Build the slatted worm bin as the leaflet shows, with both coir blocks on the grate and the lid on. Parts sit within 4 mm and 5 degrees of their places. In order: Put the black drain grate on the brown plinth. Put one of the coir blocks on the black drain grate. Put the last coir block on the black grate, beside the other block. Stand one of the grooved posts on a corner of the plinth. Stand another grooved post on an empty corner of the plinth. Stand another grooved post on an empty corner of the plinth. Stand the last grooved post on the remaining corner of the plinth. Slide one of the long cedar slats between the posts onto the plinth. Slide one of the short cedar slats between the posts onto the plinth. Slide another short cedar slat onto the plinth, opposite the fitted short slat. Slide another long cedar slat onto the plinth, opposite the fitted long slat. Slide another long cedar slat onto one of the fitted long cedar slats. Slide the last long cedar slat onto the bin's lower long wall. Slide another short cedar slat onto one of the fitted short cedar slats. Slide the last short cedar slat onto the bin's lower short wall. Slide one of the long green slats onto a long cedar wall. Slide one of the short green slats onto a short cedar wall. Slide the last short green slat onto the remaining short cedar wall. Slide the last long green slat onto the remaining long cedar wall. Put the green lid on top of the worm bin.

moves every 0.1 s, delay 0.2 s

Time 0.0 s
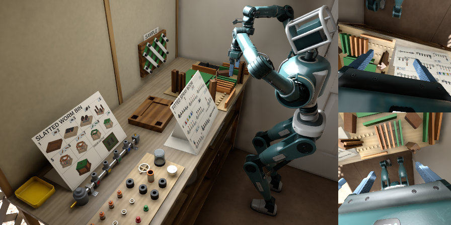C536 R616660651499600501545500589110e682619685 L591671590501600500454500411110e600628516

hold
R500498500 L500498500
R500493500e500493500 L500493500e500493500
R500486500e500485500 L500486500e500485500
R500480500e500480500 L500480500e500480500
R500476500e500479499 L500476500e500479500
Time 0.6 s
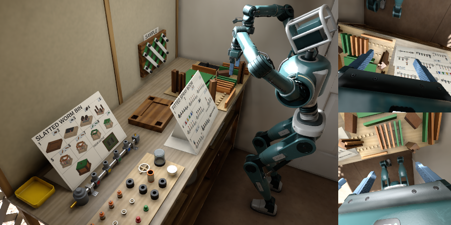C536 R616658651499600501545500589110e682617685 L591669590501600500454500411110e600627516

R500475500e500479499 L500475500e501478501
R500478500e500480500 L500478500e501479500
R500479500e500480500 L500479500e500480500
R500480500e500480500 L500480500e500480500
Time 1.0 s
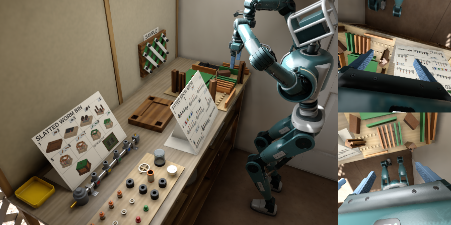C536 R616647651499600501545500589110e682608685 L591658590500600500454500411110e600618516

R500480499e500480500 L500481500e500480500
R500480500e500479500 L500480500e500480500
R500481500e500480500 L500481500e499480500
R500481500e500480500 L500480500e500480500
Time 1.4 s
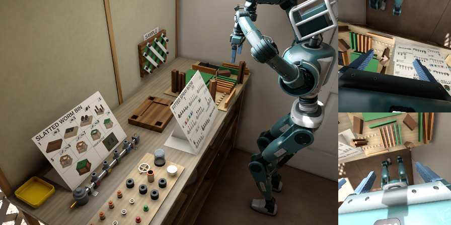C536 R616638651499600501545500589110e682600685 L591649590501600500454500411110e600609516

R500481500e500480500 L500481500e500480500
R500480500e500480500 L500480500e500480500
R500480500e500480501 L500481500e500480500
R500485500e500481502 L500485500e499481499
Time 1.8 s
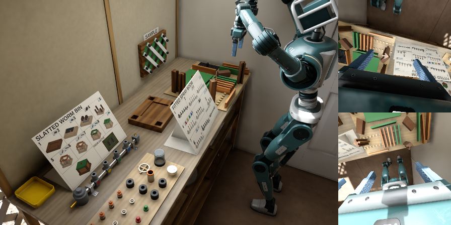C536 R616630651499600501545500589110e682591685 L591641590501600500454500411110e600600516

R500492500e500486502 L500492500e499487499
hold
hold
L500499500
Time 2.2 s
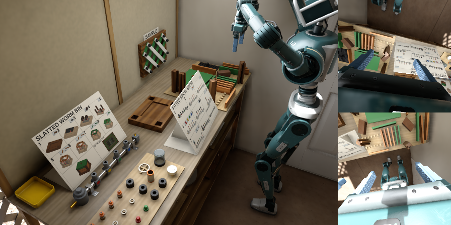C536 R616624651499600501545500589110e682583686 L591636590501600500454500411110e600593516

hold
hold
R500499500 B500501498
B501506490
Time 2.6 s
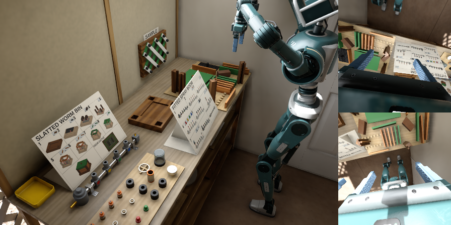C536 R616624651499600501545500589110e682583686 L591636590501600500454500411110e600593516

B502513478
B503520466
B505525457
B506529449
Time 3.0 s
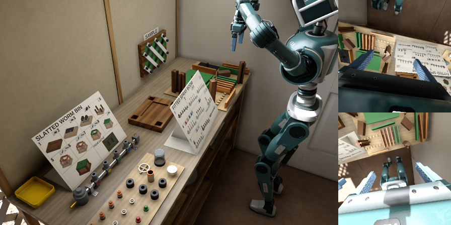C536 R617624652499600501549500587110e684583684 L590635592500600500450500413110e596592517

B506532445
B506533443
B506532444
B506530447
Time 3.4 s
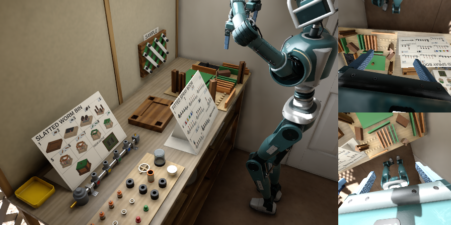C536 R620624653499600501562500578110e691583674 L584635598501600500437500422110e579592523

B505526454
B504521463
B503515475
B501508487
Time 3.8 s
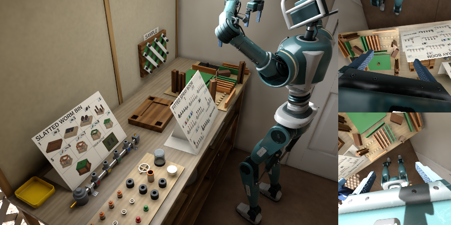C536 R623624653499600501573500568110e697583663 L579636604501600500426500432110e562592531

B500502494
B500500492
B501500484
B502501475
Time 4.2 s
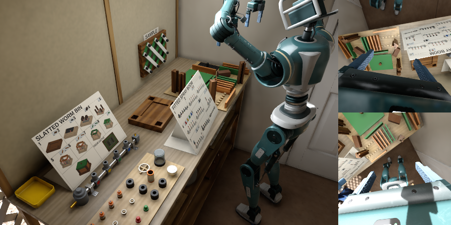C536 R624624653500600501576500565110e698583660 L578635606501600500424500435110e557592535

B503501467
B503501459
B504502451
B504502445
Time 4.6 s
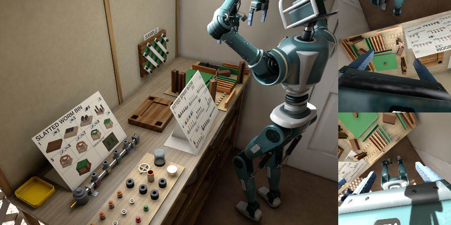C536 R632624658500600501581500559110e705583658 L581635615501600500418500442110e555592543

B504502438
B505502433
B505502429
B506502425
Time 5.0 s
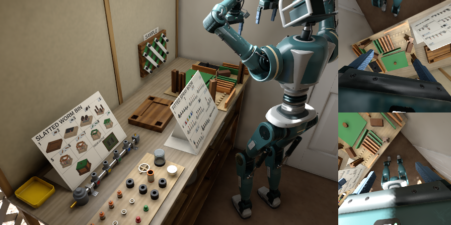C536 R647624664500600501590500543110e719583652 L590635630501600500410500457110e552592564

B506502423
B506502421
B506502419
B506502419
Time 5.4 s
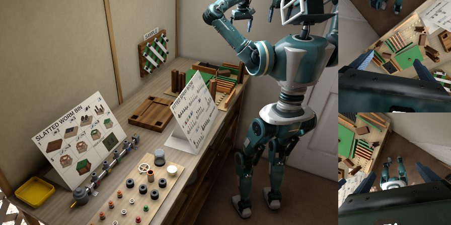C536 R670624668500600501598500521110e736583640 L607635649500600499402500479110e554592592

B506502419
B506502421
B506502423
B505502427
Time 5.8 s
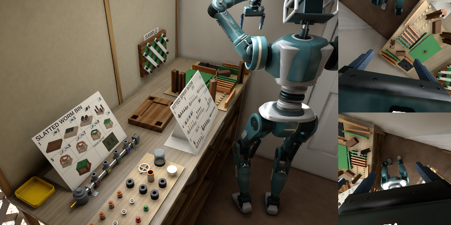C536 R694624667500600501600500497110e751583623 L628635663500600499400500504110e563592621

B505502431
B504502436
B504502442
B504502448
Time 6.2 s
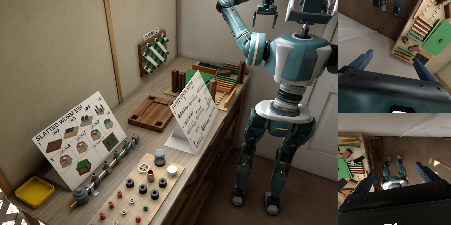C536 R714624660500600501597500475110e761583605 L649635671500600499403500526110e577592645

B504501456
B503501463
B502501471
B501501479
